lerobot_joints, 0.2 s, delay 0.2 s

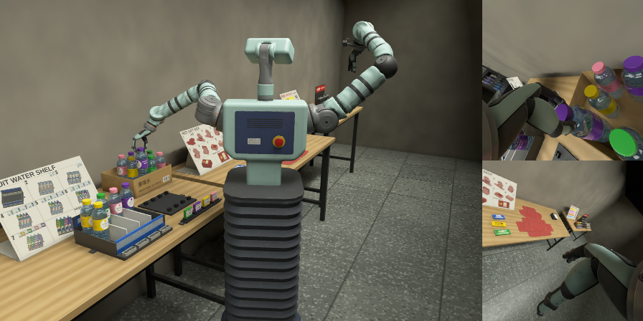R joints 7 130 22 86 152 -94 42, 383 -408 612, 0 0 -100, 100 0 0, 81, tips 13 -10 103, 18 89 104, 3 90 105. L joints 101 26 135 93 34 37 -134, 309 630 209, 0 1 -100, 54 -84 0, 21, tips 13 -20 104, 17 -54 105, 3 -53 105. Torso joints 375. Base. Camera -1565 -8 759, 95 6 -30, 7 -100 0
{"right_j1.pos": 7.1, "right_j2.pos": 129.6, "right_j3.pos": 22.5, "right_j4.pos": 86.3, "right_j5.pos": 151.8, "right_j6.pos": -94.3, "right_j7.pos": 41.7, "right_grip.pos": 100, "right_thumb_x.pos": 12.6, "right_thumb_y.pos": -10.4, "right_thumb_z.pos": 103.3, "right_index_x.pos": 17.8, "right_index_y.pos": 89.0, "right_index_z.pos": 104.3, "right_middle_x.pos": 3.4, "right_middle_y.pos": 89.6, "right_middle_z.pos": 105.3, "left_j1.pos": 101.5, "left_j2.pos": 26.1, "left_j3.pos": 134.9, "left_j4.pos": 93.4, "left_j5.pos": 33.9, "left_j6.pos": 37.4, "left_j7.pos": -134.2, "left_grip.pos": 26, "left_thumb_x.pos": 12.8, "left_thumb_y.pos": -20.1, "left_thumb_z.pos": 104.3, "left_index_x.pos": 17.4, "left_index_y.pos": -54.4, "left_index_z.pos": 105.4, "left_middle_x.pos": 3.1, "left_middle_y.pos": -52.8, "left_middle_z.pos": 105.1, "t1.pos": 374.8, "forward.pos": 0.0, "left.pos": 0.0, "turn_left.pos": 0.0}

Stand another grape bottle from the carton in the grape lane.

{"right_j1.pos": 7.1, "right_j2.pos": 129.6, "right_j3.pos": 22.5, "right_j4.pos": 86.3, "right_j5.pos": 151.8, "right_j6.pos": -94.3, "right_j7.pos": 41.7, "right_grip.pos": 100, "right_thumb_x.pos": 12.6, "right_thumb_y.pos": -10.3, "right_thumb_z.pos": 103.3, "right_index_x.pos": 17.8, "right_index_y.pos": 89.0, "right_index_z.pos": 104.3, "right_middle_x.pos": 3.4, "right_middle_y.pos": 89.6, "right_middle_z.pos": 105.3, "left_j1.pos": 104.9, "left_j2.pos": 25.0, "left_j3.pos": 127.2, "left_j4.pos": 94.4, "left_j5.pos": 26.4, "left_j6.pos": 52.2, "left_j7.pos": -130.6, "left_grip.pos": 7, "left_thumb_x.pos": 13.7, "left_thumb_y.pos": -26.2, "left_thumb_z.pos": 103.3, "left_index_x.pos": 17.0, "left_index_y.pos": -50.0, "left_index_z.pos": 104.3, "left_middle_x.pos": 3.2, "left_middle_y.pos": -50.0, "left_middle_z.pos": 104.3, "t1.pos": 374.8, "forward.pos": 0.0, "left.pos": 0.0, "turn_left.pos": 0.0}
